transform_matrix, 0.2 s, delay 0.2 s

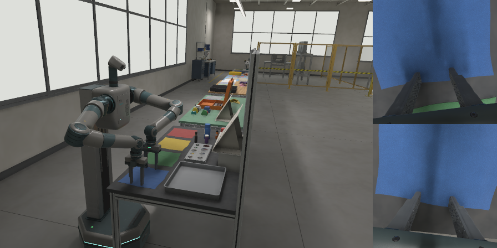R 392 -400 19, 0 0 -100, 100 -6 0, 59. L 404 -181 20, 0 0 -100, -100 6 0, 59. Base. Camera 990 -1729 832, -21 93 -29, 97 23 3
right matrix: 0.059 0.998 -0.002 0.392 0.998 -0.059 0.002 -0.400 0.002 -0.003 -1.000 0.019; gripper: 0.059
left matrix: -0.058 -0.998 0.001 0.404 -0.998 0.058 0.000 -0.181 0.000 -0.001 -1.000 0.020; gripper: 0.059
base: 0.000 0.000 0.000

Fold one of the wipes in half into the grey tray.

right matrix: 0.059 0.998 0.002 0.392 0.998 -0.059 -0.004 -0.400 -0.004 0.002 -1.000 0.015
left matrix: -0.058 -0.998 0.001 0.404 -0.998 0.058 0.000 -0.181 0.000 -0.001 -1.000 0.015
